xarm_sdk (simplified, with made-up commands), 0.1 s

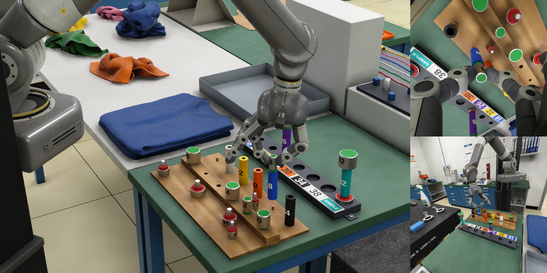R 407 -419 151, -2 11 -99, -24 97 11, 10, tips 0 -15 173, 30 97 176, 0 18 177, -30 94 176. Base. Camera -796 -889 879, 78 42 -46, 47 -88 -2
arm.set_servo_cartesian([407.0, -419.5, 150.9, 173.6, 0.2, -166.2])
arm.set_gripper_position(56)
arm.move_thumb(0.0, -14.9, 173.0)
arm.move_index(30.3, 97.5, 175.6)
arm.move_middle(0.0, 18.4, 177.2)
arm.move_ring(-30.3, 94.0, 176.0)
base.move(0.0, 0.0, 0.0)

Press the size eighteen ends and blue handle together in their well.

arm.set_servo_cartesian([399.7, -397.4, 177.8, 173.2, -0.1, -164.7])
arm.set_gripper_position(1)
arm.move_thumb(0.0, 19.7, 152.8)
arm.move_index(30.3, 97.1, 175.8)
arm.move_middle(0.0, -36.2, 139.1)
arm.move_ring(-30.3, 94.0, 175.9)
base.move(-0.1, 0.0, 0.0)
